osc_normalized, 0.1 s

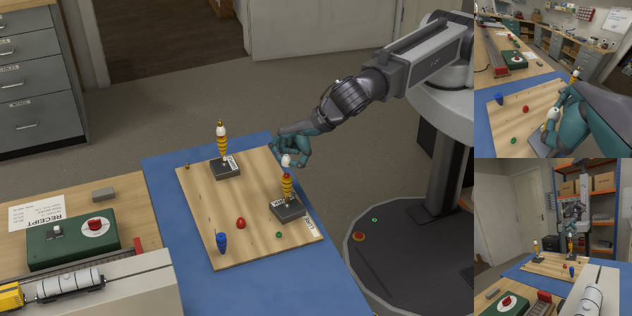R 643 198 168, 34 23 -91, 51 -86 -3, 4, tips 18 30 104, 18 65 105, 7 33 77, -8 30 70, -18 31 63. Base. Camera 1094 1246 1126, -23 -74 -63, -93 35 -7

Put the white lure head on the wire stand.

[-0.002, 0.000, -0.021, 0.000, 0.000, 0.000, 0.97, 0.000, 0.000, 0.000, 0.000, 0.000, 0.000, 0.000, 0.000, 0.000, 0.000, 0.000, 0.000, 0.000, 0.000, 0.000, 0.000, 0.000, 0.000]
